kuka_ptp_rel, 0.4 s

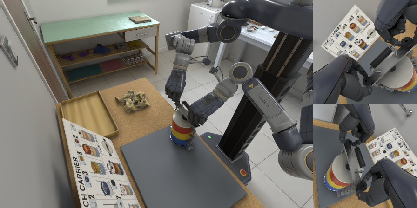R joints 55 68 -82 119 64 -72 16, 424 -107 209, 0 -1 -100, 73 69 -1, 11, tips 15 26 124, 16 60 126, 6 44 67, -10 42 59, -22 41 54. L joints 24 61 -77 118 32 -102 61, 425 32 210, 1 5 -100, -98 20 0, 11, tips 15 -28 124, 16 -65 125, 7 -45 69, -10 -42 62, -21 -40 56. Torso joints 579. Base. Camera 782 318 707, -37 -62 -69, -87 49 2

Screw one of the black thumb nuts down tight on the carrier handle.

R: GRIP(0.0)
L: GRIP(0.0)
L: SET_thumb({thumb_x -4.2, thumb_y -7.8, thumb_z -2.6})
L: SET_index({index_x 1.1, index_y 7.6, index_z -2.6})
